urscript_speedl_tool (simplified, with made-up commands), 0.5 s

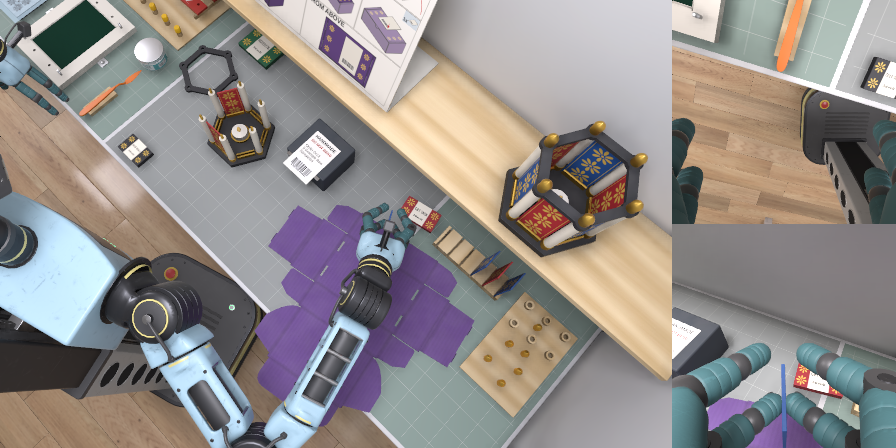R 106 938 282, 26 53 80, 95 0 -31, 16, tips 19 -16 131, 19 16 131, -19 7 129, -19 -8 128. L -651 964 578, 0 100 0, 88 0 -47, 112, tips 19 66 131, 19 -66 131, -19 -66 131, -19 66 131. Base. Camera 1154, 0 96 28, 100 0 0

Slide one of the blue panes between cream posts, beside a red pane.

right: speedl(in_tool([0.098, -0.212, 0.047, 0.48, 0.00, -0.29]), a=5)
right: rq_move(219)
right: set_thumb([0.000, 0.000, 0.000])
right: set_index([0.000, 0.000, 0.000])
right: set_middle([0.000, 0.000, 0.000])
right: set_ring([0.000, 0.000, 0.000])
left: speedl(in_tool([0.001, 0.000, 0.000, 0.00, 0.00, 0.00]), a=5)
left: rq_move(0)
left: set_thumb([0.000, 0.000, 0.000])
left: set_index([0.000, 0.000, 0.000])
left: set_middle([0.000, 0.000, 0.000])
left: set_ring([0.000, 0.000, 0.000])
set_base([0.000, 0.000, 0.000])
